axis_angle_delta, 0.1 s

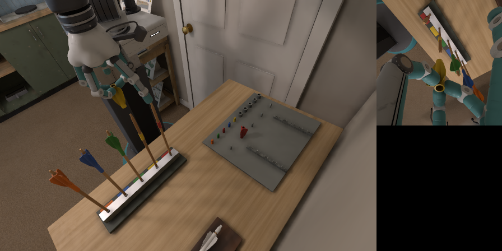R 486 -236 440, 0 0 -100, -2 -100 0, 9, tips 0 -12 132, 93 -30 143, 8 10 133, -7 10 133, -93 -30 143. Base. Camera 889 -357 718, -50 41 -76, 72 68 -11

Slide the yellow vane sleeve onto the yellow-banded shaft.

position: 0.1 0.1 -0.4; gripper: 0.0; thumb: 0.0 0.4 -0.3; index: 0.0 0.0 0.0; middle: -0.4 -0.3 -0.3; ring: 0.3 -0.2 -0.2; little: 0.1 -0.1 0.0
base: 0.0 0.0 0.0
